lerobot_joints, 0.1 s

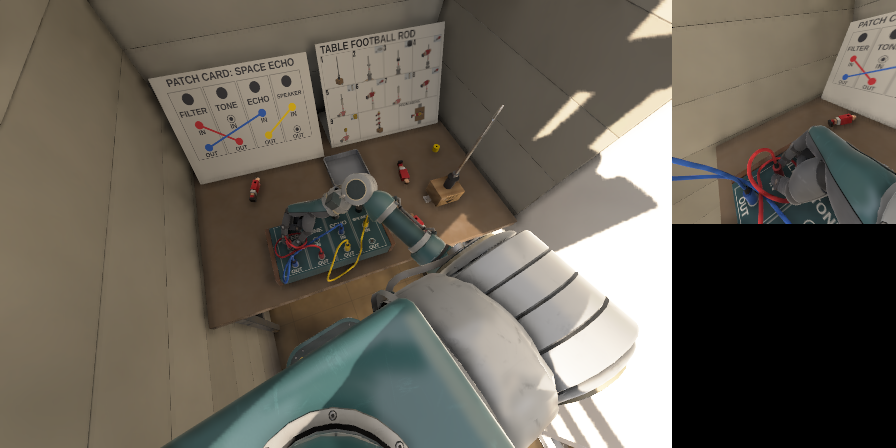R joints -5 29 -8 113 76 -69 -1, 375 -56 823, -35 64 -69, 86 50 3, 3, tips 17 35 124, 17 60 127, 6 45 62, -10 43 56, -22 42 51. Torso joints 696. Head -30 63. Camera 106 -35 1398, 39 -22 -89, -50 -87 0
{"j1.pos": -5.4, "j2.pos": 28.6, "j3.pos": -7.6, "j4.pos": 113.4, "j5.pos": 76.3, "j6.pos": -69.0, "j7.pos": -1.1, "grip.pos": 3, "thumb_x.pos": 17.4, "thumb_y.pos": 34.9, "thumb_z.pos": 124.3, "index_x.pos": 17.4, "index_y.pos": 60.1, "index_z.pos": 126.5, "middle_x.pos": 6.4, "middle_y.pos": 45.0, "middle_z.pos": 62.2, "ring_x.pos": -10.2, "ring_y.pos": 42.8, "ring_z.pos": 55.8, "little_x.pos": -21.9, "little_y.pos": 41.7, "little_z.pos": 50.9, "t1.pos": 696.3, "pan.pos": -29.9, "tilt.pos": 62.9}

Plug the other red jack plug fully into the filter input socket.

{"j1.pos": -5.3, "j2.pos": 28.8, "j3.pos": -7.6, "j4.pos": 114.0, "j5.pos": 76.2, "j6.pos": -69.2, "j7.pos": -0.4, "grip.pos": 4, "thumb_x.pos": 17.4, "thumb_y.pos": 33.1, "thumb_z.pos": 124.3, "index_x.pos": 16.3, "index_y.pos": 61.0, "index_z.pos": 126.5, "middle_x.pos": 6.3, "middle_y.pos": 45.1, "middle_z.pos": 62.2, "ring_x.pos": -10.3, "ring_y.pos": 42.7, "ring_z.pos": 55.6, "little_x.pos": -21.2, "little_y.pos": 40.8, "little_z.pos": 51.7, "t1.pos": 696.4, "pan.pos": -29.9, "tilt.pos": 62.9}
